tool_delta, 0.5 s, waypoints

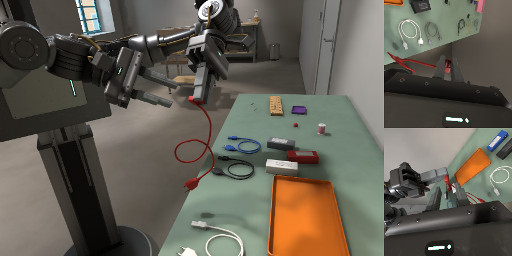R -62 163 535, 90 44 5, -30 69 -65, 34. L 6 176 528, -24 68 -69, -46 -71 -54, 15. Camera 1355, -3 42 91, 100 8 0

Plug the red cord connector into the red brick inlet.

R500500500 L500500500499500501485
